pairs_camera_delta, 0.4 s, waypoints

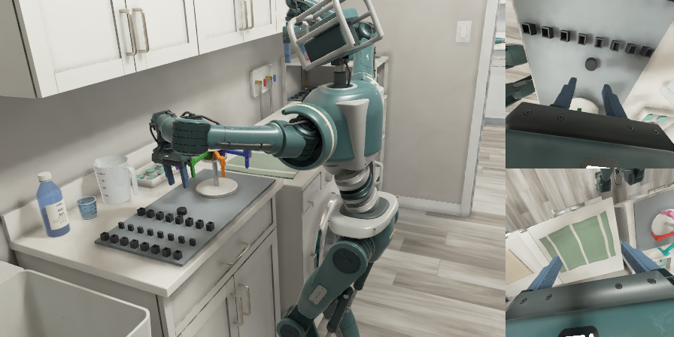R 165 -432 1742, 6 93 37, -53 35 -77, 110. L -235 44 1421, 13 87 47, -86 -14 49, 48. Base. Camera 680, -6 -93 -37

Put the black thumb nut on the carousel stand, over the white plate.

R: position x=+0 y=+0 z=+0 | L: position x=+4 y=+87 z=+34 rotation rx=+0.0 ry=+0.0 rz=+0.2 | base forward=+0 left=+0 turn_left=+0.0
